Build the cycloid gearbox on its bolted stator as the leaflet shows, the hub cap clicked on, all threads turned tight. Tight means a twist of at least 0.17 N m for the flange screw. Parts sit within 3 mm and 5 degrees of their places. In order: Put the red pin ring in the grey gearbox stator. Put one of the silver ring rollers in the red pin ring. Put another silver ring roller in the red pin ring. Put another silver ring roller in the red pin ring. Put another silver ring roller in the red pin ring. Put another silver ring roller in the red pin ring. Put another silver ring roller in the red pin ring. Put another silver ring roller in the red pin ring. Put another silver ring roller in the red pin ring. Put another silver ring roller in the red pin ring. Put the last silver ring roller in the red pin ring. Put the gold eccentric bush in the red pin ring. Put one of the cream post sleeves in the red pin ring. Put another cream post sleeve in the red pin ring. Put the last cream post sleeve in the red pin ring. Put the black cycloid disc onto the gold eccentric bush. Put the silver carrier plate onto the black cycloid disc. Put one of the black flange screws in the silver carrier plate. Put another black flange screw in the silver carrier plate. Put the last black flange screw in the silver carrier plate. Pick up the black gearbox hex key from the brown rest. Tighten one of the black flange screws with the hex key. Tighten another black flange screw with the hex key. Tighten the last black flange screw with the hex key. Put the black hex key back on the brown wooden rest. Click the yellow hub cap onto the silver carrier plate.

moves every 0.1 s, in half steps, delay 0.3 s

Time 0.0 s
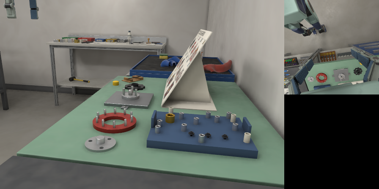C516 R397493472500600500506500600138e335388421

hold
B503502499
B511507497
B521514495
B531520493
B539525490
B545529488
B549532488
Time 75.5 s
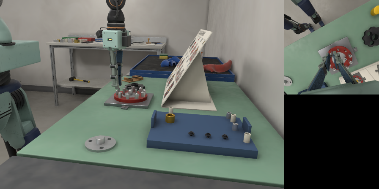C516 R479547467500600500537500593014e431404462

hold
R500516500
R500528498
R498530500
R498522500
hold
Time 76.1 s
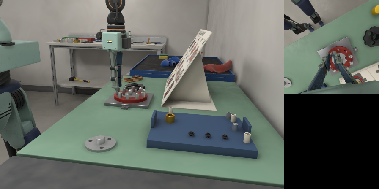C516 R479549467500600500537500593014e432405462

R500502500
hold
hold
R500500500500500500505
hold
hold
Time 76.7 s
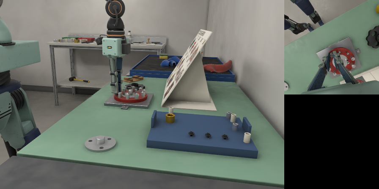C516 R479554467500600500537500593014e435407463

hold
R500488500
R502464500
R517452486500498500503
R541460464498498498500
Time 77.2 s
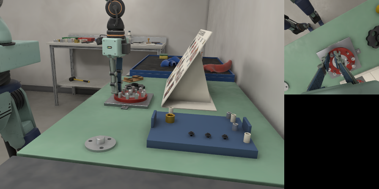C516 R479553467500600500537500593019e435407463

R563478445498496496500
R574492436497496494500
R578500434497496494500
R580500434499496494500
R581500431499498494500
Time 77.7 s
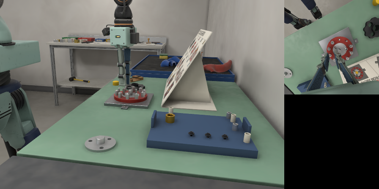C516 R489544458502600499534500594022e433404458

R581500431497498494500
R578500434497496494500
R577500432497496492500
R577500432497496492500
R580500434497496492500
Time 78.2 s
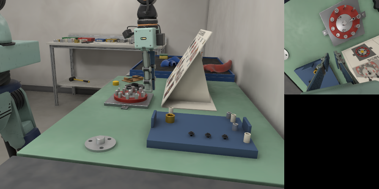C516 R509544441506600498532500595022e443412450

R580500434497496492500
R579498430499496492500
R579498430499496492500
R581500431497496492500
R582502433497496494500
